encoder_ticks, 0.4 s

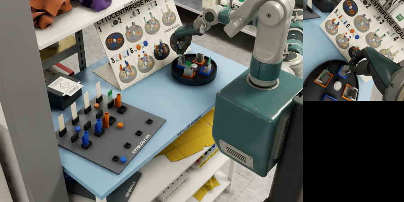R joints 76 69 -87 79 99 -38 -16, 621 -388 94, 8 4 -100, 94 34 9, 0, tips 15 40 125, 24 54 125, 7 53 126, -10 42 57, -22 41 52. Torso joints 693. Base. Camera -343 834 1113, 52 -56 -64, -74 -68 0
2915,2834,1060,2944,3170,1612,1864,0,15,40,125,24,54,125,7,53,126,-10,42,57,-22,41,52,693,0,0,2048

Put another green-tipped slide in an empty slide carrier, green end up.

2915,2834,1060,2945,3170,1612,1864,5,15,37,125,24,58,125,7,57,126,-10,42,57,-21,41,52,693,0,0,2048
